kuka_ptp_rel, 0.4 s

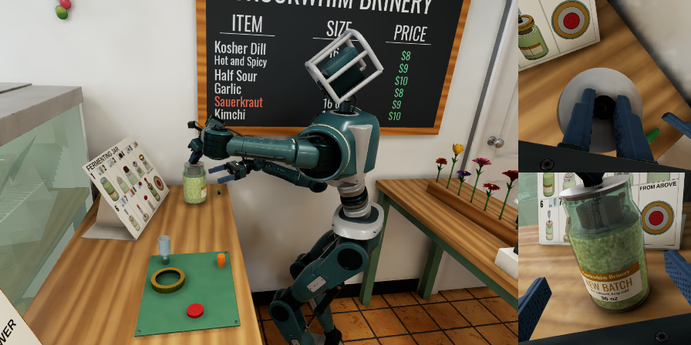R joints 17 8 -27 99 -125 36 -37, 539 32 908, 61 77 -15, 78 -62 0, 110. L joints 97 33 -96 94 -113 64 55, 602 103 990, 57 -13 -81, -22 -98 0, 20. Torso joints 369. Base. Camera -183 1214 1454, 37 -86 -36, -91 -42 5

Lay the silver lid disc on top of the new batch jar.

L: PTP_REL {A1 0.01, A2 -0.02, A3 -0.06, A4 -0.01, A5 -0.09, A6 0.02, A7 0.00}
L: GRIP(34.5)
